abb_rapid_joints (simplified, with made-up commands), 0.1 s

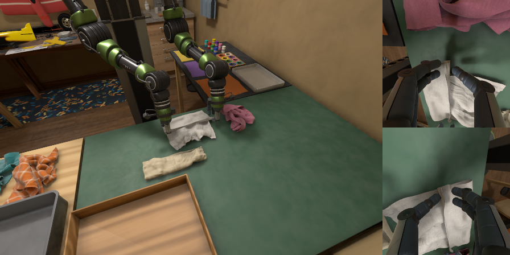R joints -35 21 58 -16 -60 -139, 499 68 42, -27 0 -96, -96 1 27, 22, tips 0 -20 146, 12 19 147, -12 19 147. L joints 12 7 77 10 -62 159, 502 302 42, -28 0 -96, 95 -11 -28, 21, tips 0 20 146, 12 -18 147, -12 -19 147. Torso joints 752. Base. Camera 1090 9 600, -68 21 -70, 33 94 -4
T_ROB_R: MoveAbsJ [-35.1,21.5,57.5,-16.0,-59.9,-138.7], v10, fine, tool0;
T_ROB_R: g_MoveTo 21.8;
T_ROB_R: Set_thumb [0.0,-20.1,145.8];
T_ROB_R: Set_index [11.5,18.7,146.6];
T_ROB_R: Set_middle [-11.5,19.0,146.9];
T_ROB_L: MoveAbsJ [11.9,7.5,77.0,9.9,-62.3,159.1], v10, fine, tool0;
T_ROB_L: g_MoveTo 21.2;
T_ROB_L: Set_thumb [0.0,19.9,145.8];
T_ROB_L: Set_index [11.5,-18.3,146.7];
T_ROB_L: Set_middle [-11.5,-18.6,146.6];
Set_torso [752.4];
Set_base [0.0,0.0,0.0];

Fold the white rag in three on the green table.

T_ROB_R: MoveAbsJ [-35.2,21.5,57.7,-16.1,-60.0,-138.7], v10, fine, tool0;
T_ROB_R: g_MoveTo 21.7;
T_ROB_R: Set_thumb [0.0,-20.7,145.4];
T_ROB_R: Set_index [11.5,18.4,146.4];
T_ROB_R: Set_middle [-11.5,18.8,147.0];
T_ROB_L: MoveAbsJ [11.9,7.3,77.5,10.0,-62.1,159.1], v20, fine, tool0;
T_ROB_L: g_MoveTo 21.1;
T_ROB_L: Set_thumb [0.0,20.3,145.3];
T_ROB_L: Set_index [11.5,-18.2,146.6];
T_ROB_L: Set_middle [-11.5,-18.3,146.4];
Set_base [-0.1,0.0,0.0];
